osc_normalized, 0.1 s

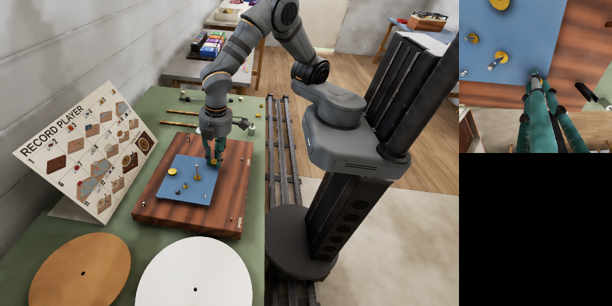R 461 138 91, 0 0 -100, 76 -65 0, 25. Base. Camera 370 729 651, 5 -75 -66, -99 -12 6

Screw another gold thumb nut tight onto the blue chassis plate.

[0.000, 0.000, 0.000, 0.000, 0.000, -0.329, 0.73, 0.000, 0.000, 0.000]
